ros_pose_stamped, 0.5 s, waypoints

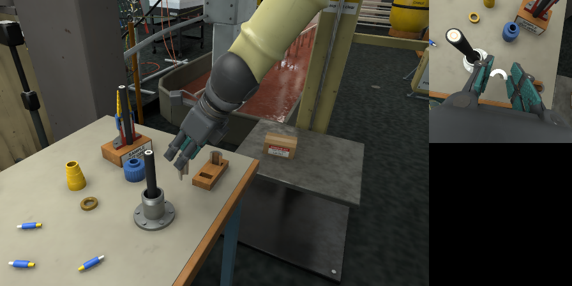R 775 -312 148, 48 15 -86, 30 -95 1, 37. Camera 346 19 513, 60 -60 -53, -69 -72 4
pose: {position: {x: 0.7748, y: -0.3122, z: 0.1475}, orientation: {x: -0.954, y: -0.147, z: -0.259, w: 0.036}}
gripper: {position: 0.0370}

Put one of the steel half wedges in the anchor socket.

pose: {position: {x: 0.7751, y: -0.2870, z: 0.2118}, orientation: {x: -0.870, y: -0.420, z: -0.234, w: 0.111}}
gripper: {position: 0.0276}
